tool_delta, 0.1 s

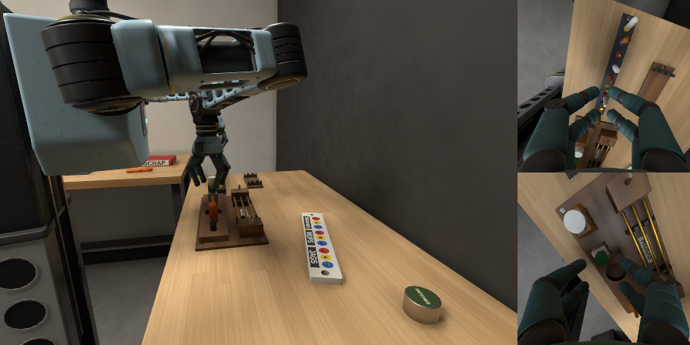R -146 206 717, 0 100 0, 94 0 -34, 45, tips 18 -31 132, 19 30 132, -19 30 132, -19 -30 132. L -178 160 1010, 0 100 0, 90 0 44, 10, tips 19 13 131, 19 -13 130, -19 -13 131, -19 13 131. Base. Camera 309, 0 25 97, 100 1 0

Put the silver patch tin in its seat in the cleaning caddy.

R486528490500500502519t500491499i500510499m500510499r500490499 L499499500500500500501t500500500i500501500m500500500r500500500 B500500500
